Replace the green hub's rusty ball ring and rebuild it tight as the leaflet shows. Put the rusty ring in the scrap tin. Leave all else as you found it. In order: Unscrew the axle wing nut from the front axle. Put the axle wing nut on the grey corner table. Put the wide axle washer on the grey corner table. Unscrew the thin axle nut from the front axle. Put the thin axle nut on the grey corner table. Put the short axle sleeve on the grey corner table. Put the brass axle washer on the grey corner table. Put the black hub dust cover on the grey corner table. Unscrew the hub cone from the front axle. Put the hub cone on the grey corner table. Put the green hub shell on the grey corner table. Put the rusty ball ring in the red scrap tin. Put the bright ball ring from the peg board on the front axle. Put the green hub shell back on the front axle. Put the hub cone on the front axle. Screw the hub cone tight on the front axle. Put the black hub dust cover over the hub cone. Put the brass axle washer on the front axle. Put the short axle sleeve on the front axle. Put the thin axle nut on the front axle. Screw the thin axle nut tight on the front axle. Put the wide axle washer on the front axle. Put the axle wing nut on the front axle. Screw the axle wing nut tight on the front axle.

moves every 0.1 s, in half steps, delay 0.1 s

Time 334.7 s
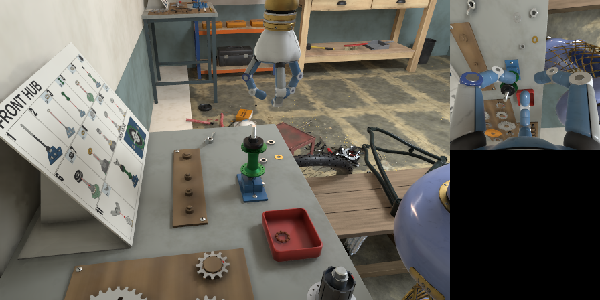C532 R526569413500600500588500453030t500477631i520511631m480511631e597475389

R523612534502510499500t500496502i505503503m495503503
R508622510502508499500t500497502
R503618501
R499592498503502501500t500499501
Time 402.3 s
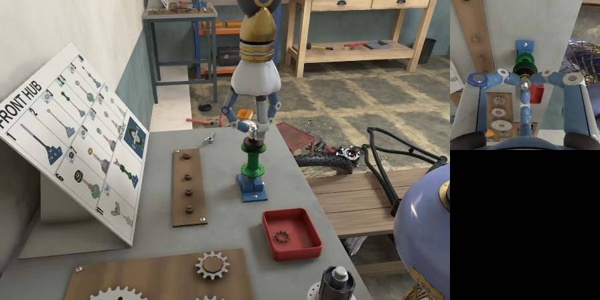C532 R513577392500600500596500473020t500483633i515509633m484510633e587481396

R499500498t500499500i496498500m500499500
Ri496497500m499501500
R500500500500510500500t500502498i498499498m503498498
R500500500500548500500t500505497i495497496m507496496
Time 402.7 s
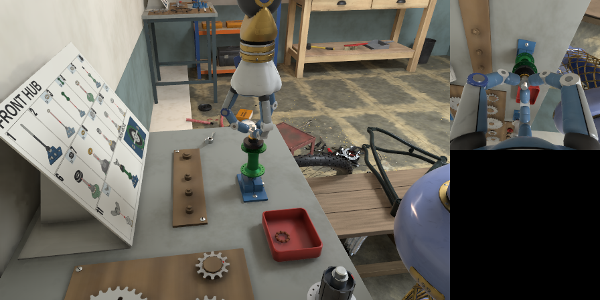C532 R513577392500600500598500478017t500482633i513507633m484509633e588482397

R500500500500590500500t500506497i494497495m509495495
R500500500500614500500m507496496
R500498500502620499500t500505497i493497495m507495495
R500498500502620499500t500506497i492496495m508494495e490484465
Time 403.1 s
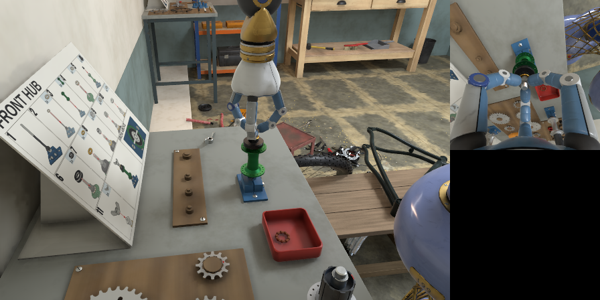C532 R513577392500600500565500424014t500485632i512506632m487509632e586479391

R498498501501618502500
R499498503501620502500
R499498503500618500500i491496494m508494494
R499500503500620500500
